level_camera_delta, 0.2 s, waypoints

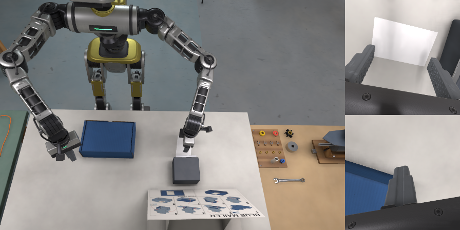R -315 990 317, 13 97 -22, -86 0 -50, 0. L 170 1110 451, 0 100 0, -10 0 -100, 80. Base. Camera 1176, 8 88 47, 100 -9 0

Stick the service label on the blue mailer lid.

R500500500 L499508501500500500500
